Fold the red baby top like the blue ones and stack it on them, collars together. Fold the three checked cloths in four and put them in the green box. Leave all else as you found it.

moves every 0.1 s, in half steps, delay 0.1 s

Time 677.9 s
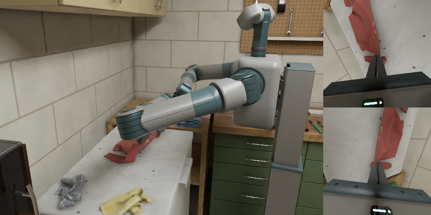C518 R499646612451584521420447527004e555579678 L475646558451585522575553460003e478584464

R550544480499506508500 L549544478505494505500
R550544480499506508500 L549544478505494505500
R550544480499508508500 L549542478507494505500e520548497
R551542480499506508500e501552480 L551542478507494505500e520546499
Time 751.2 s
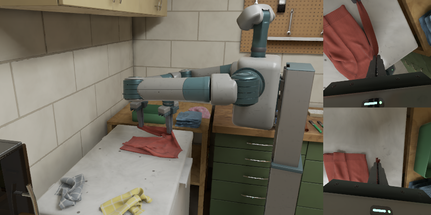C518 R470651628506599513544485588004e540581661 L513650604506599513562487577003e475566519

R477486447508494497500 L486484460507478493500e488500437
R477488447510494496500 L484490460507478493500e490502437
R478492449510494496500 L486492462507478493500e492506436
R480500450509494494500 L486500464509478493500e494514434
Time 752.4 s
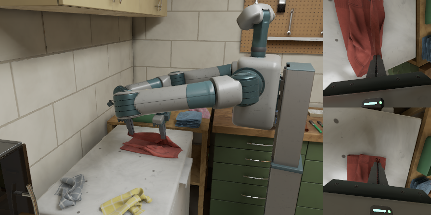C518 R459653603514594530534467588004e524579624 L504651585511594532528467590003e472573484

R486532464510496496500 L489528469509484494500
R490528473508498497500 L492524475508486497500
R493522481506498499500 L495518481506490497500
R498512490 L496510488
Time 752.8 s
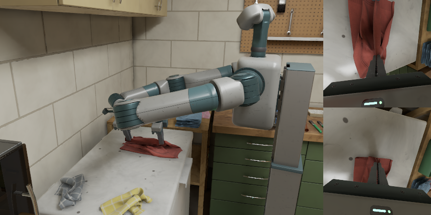C518 R456659597517592536531461586004e522581607 L502656579510592538518461590003e474578473

hold
R504498499
hold
hold
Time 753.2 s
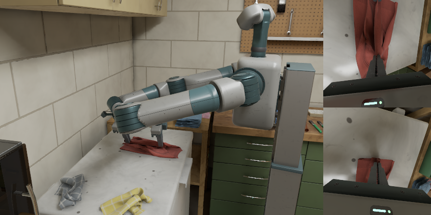C518 R455661595516591537530459586004e522582602 L501658578510591540516459590003e475580470

hold
hold
hold
R509496505 L505498505
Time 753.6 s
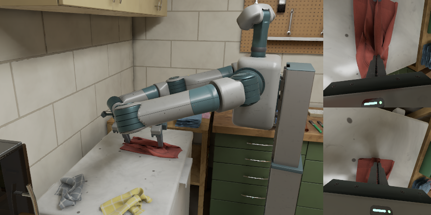C518 R455661595516591537530459586004e522582601 L501658578510591540516459590003e475580470

hold
hold
hold
hold
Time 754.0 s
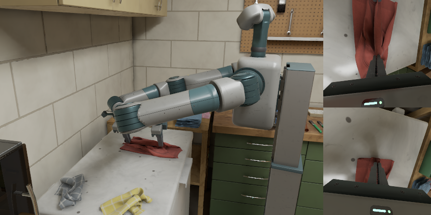C518 R455661596516591537531459586004e522582603 L501658578510591540516459590003e475580471

hold
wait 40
R507498503 L506504509502498500500
R507500505500500500510 L511510517504498499510
R507500505500500500504 L511512519506498499504e501512508
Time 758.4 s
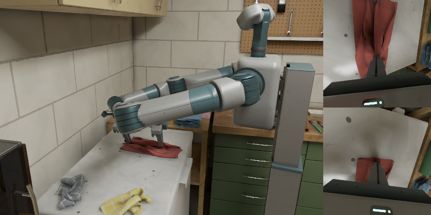C518 R455661596516591537530459586004e522582603 L501658578510591540515459590003e475580471

L508508513506498499509
R504496501498500500504
R504496501496500501517 L502498502502500500508
R504494499494500501500 L502494500
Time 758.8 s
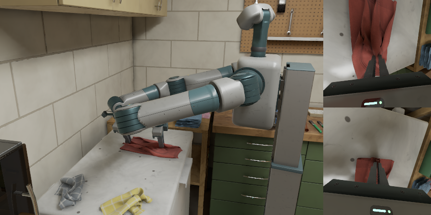C518 R455661596517591537530459586012e522582603 L502660581510590543514456589012e475582472

R504490501494500503504 L502490500498500500504
R504484499491500506500 L501480496494500501500
R504472497487502508500 L501468492488500504504
R503458495483504509500 L499448484483500505500
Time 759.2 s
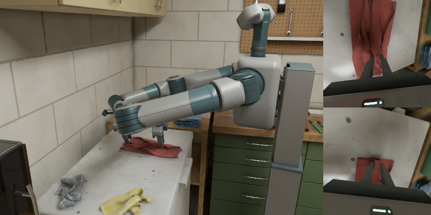C518 R455660596515593534531463587026e522582608 L502658580510590542514457589024e475581472

R501448496481504509504 L500434476479500505500
R502450498479504509500 L501432467477500506500
R504458501479506509500 L502440463475500506504e487432522
R513472520479508509500 L507452456473500506500
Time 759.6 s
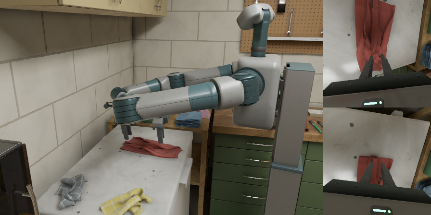C518 R455653595511596525534473590030e523578619 L501649577508594532515467593028e473572475

R525482541477510510503 L515462453471500507500
R535488567477512510500 L524470448471500507500
R543492580479512509500 L532476446471500507500
R543494578479512509500 L532484448471500507500
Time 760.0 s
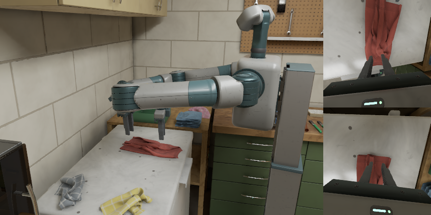C518 R458649600505599512540487591033e527579637 L503642569504598517516482597032e472562479

R539496569481510509500 L529488453473500506503
R531504554487508506500 L520494462481500505500
R525514541492508501500 L515496469488502502500
R518522525498506500500 L510498476
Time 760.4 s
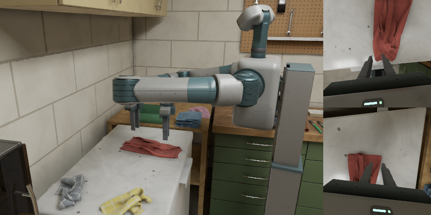C518 R464649613500600501546499589033e537583656 L508640561500600502516498599035e471558484

R513526516500506500500 L507498483
R510522511 L506500489
hold
hold
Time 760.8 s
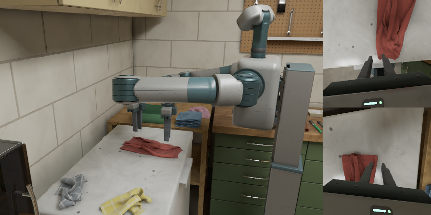C518 R466653616500600500549500587033e540585659 L509640557500600500517500599035e471557483

hold
L502498500
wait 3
R500498498
hold
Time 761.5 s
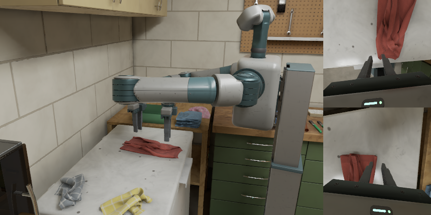C518 R466653617500600500549500587033e540586659 L509640557500600500517500599035e471557483

hold
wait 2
R502504500 L504500501500504500500
R504512499 L507502503500512500500
R506522499 L509506507500522500500
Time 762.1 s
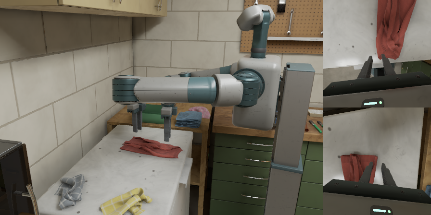C518 R466654616500600500549500587033e540586659 L509640557500600500517500598035e471557483

R508530499 L511508508500528500500
R508534499 L513510508500536500500
R508536497 L514512510500540500500
R505532495500498500500 L516512510500542500500
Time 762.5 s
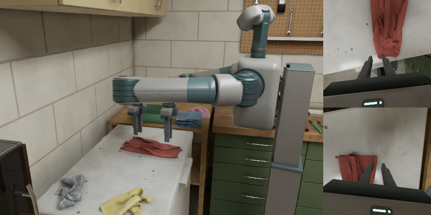C518 R467658616500600500549500587033e541588659 L510641558500600500532500595035e471558485

R505528493 L516514510500542500500
R503518493 L514512510500542500500e499504520
R503512491 L514514510500544500500e497502519
R498504486 L512512512500544502500
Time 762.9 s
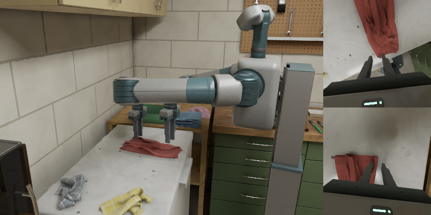C518 R467664615501600500549499587033e541591658 L512644560500600500554500584035e471560488

R497500480 L512512512502544502500
R492498473 L512512512500544500500
R489498469 L512512510500544500500
R487498468 L512514510500544500500
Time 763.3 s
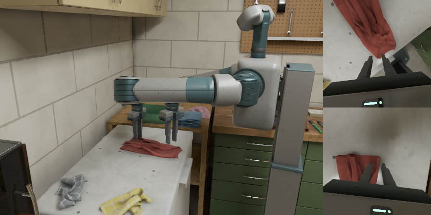C518 R466664613500600500549500587033e540591656 L514646562500600500574500567035e471560492

R489498471 L510514513500544500500
R492496477 L510514515500546500500
R496494486 L512514514500546500500e502504524
R499482496 L515516516500548500500e499500522
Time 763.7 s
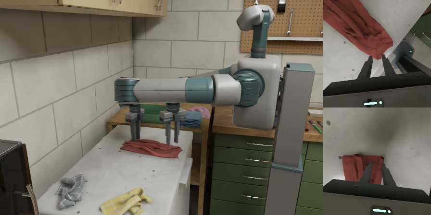C518 R464664607501600500549499587033e537591651 L516649564500600500589500546035e471562495

R504468501 L515518518500548500500
R507452505 L513520518500548500500
R510444511498500500503 L513520518500548500500
R512444514498500500503 L511518517502546500500
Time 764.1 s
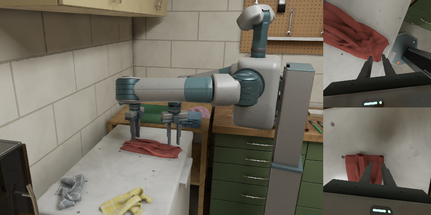C518 R464660607500600500549500587033e537589652 L518652567500600500598500519035e471562500

R515450518496498501500 L508514513502544500500
R522458525494496503500 L506510511500538500500
R530464536492494503506 L505508507500532500500
R541470552489494506500 L505508507500526500500
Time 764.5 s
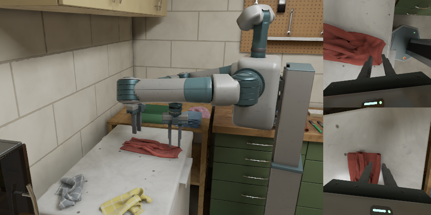C518 R466652610499600498548502588036e538585657 L519655569500600500600500493035e472564503

R551474565489494506504 L505508505500524500500
R561476579487494506500 L505506505500522500500e502496512
R567478589486494504500 L505504503500522502500
R570484594488494504500 L505502503500522502500
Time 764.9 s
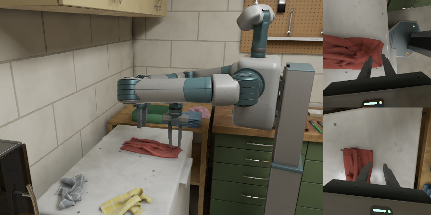C518 R473647620496600492544509589046e548585670 L519657570500600500597500478035e472564505

R569486592490494504504 L502502502500520500500
R561492577492494503500 L502500500500516500500
R548494561494496501500 L502500498500512500500
R528496534496498501500
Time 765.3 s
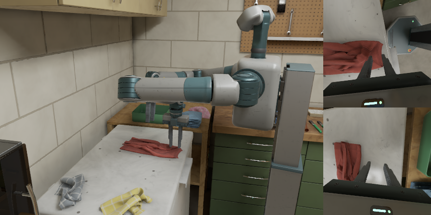C518 R485645636493599486541516590050e564586685 L519657571500600500594500466035e472563506

hold
R504498501
hold
hold
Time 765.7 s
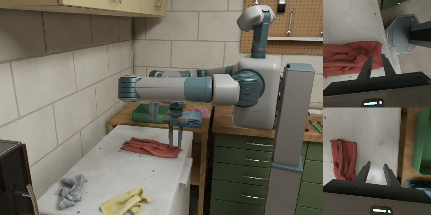C518 R488645640493598484540518590050e569586688 L520657571500600500593500463035e472563506

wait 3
L499500496
hold
hold
L502498498
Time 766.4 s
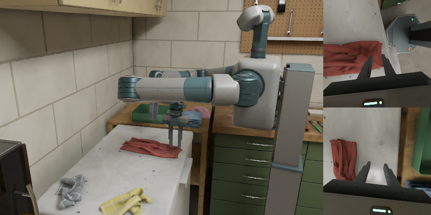C518 R488645640493598484540517590050e569586688 L519657571500600500593500463035e472563506

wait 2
L502506498502502502500
L502514498
L502520498503504504500
L500520498503504504500
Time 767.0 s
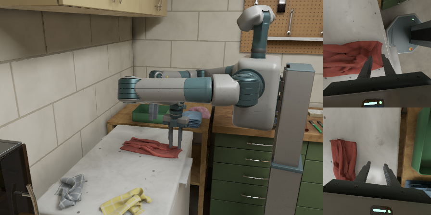C518 R488645640493598484540517590050e569586688 L519659571499600501593501463035e472564506

L500520498503504506500
L500522498503504506500
L500522498
L500520498501504504500
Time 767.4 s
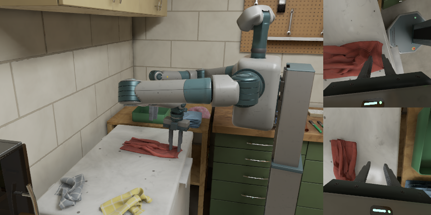C518 R488645640493598484540517590050e569586688 L519663571496600502592504460035e472567506

L499514496501502504500
L502506498
hold
hold
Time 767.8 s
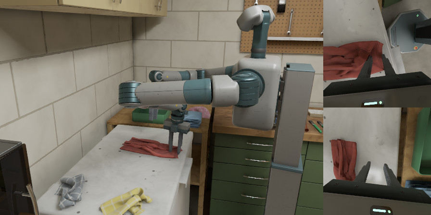C518 R488645640493598484540517590050e569586688 L519665571495600502591506459035e473569507

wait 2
L502500498
L500502498
L500504498
L500504498
L502504498
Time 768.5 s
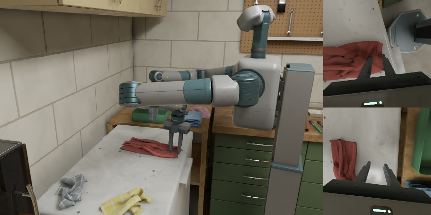C518 R488645640493598484540517590050e569586688 L519665571495600502591506459035e473569507

L502504498500500500497
L502504498
L502504498500500500493
L502506498
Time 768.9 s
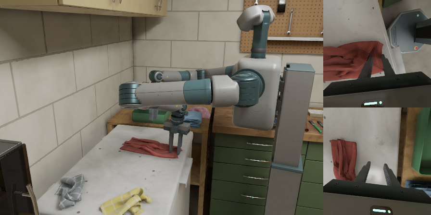C518 R488645640493598484540517590050e569586688 L519666571495600502591506459032e473570507

hold
L500504498
L500504498500500500492
hold
L502502500502500500492
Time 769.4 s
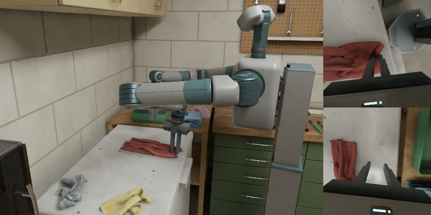C518 R488645640493598484540517590050e569586688 L519666571495600502591506459017e473570507

hold
L502502498500500500495
hold
L502504498
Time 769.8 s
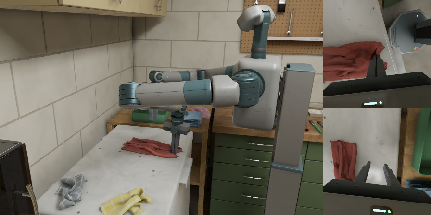C518 R488645640493598484540517590050e569586688 L519666571495600503591506460002e473570507

hold
hold
L502502498500500500490
hold
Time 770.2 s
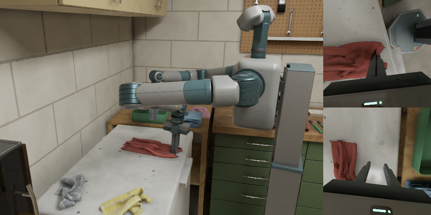C518 R488645640493598484540517590050e569586688 L519666571495600502591506459002e473570507

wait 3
L502504498
hold
hold
L500496498
L498488498
L494474501
L492462501
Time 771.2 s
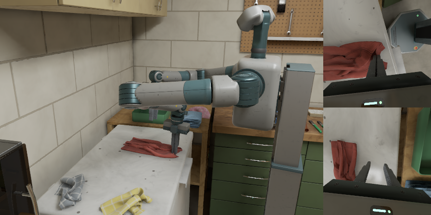C518 R488645640493598484540517590050e569586688 L518666571495600502591506460002e473570507

L490454504500500498500
L486450504
L483448507499500496500
L481448507
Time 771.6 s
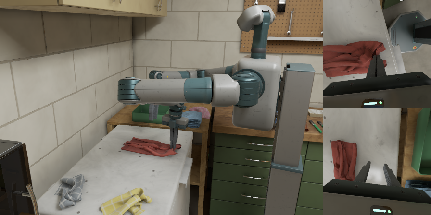C518 R488645640493598484540517590050e569586688 L517658572496600502591505459002e472565505

Re495500497 L477448508e498456490
L475450508498500498500
L471450509498500498500
L469452511
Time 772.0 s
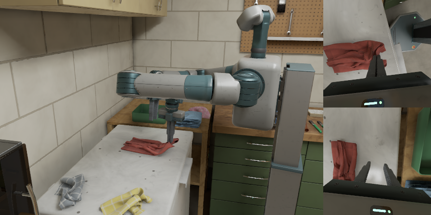C518 R488645640493598484540517590050e569585688 L512650573497600501591503459002e472557504

L466452514500500498500
L466456514500500498500
L464460514500500498500
L462466514499500496500
